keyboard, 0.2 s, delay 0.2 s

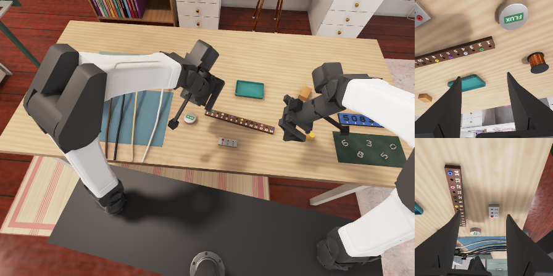R 261 598 324, -47 87 15, -32 -1 -95, 60. L -19 593 420, 27 87 42, -85 1 53, 60. Camera 726, 0 89 45, 100 0 0

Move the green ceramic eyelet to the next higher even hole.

esc
